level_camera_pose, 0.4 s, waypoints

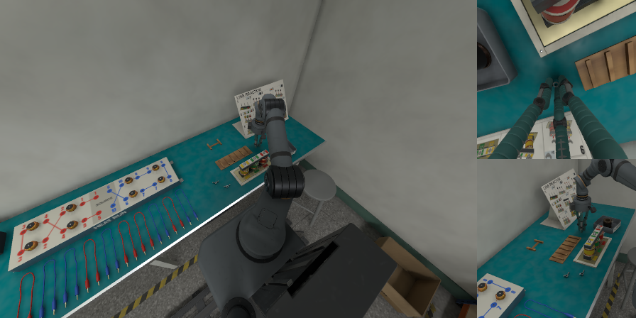R 128 798 743, 0 100 1, -60 1 -80, 16. Camera 828, 0 79 61, 100 0 0
R532700436500600501440501420016

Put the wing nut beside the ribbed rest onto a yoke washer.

R532681430500600501485501401000
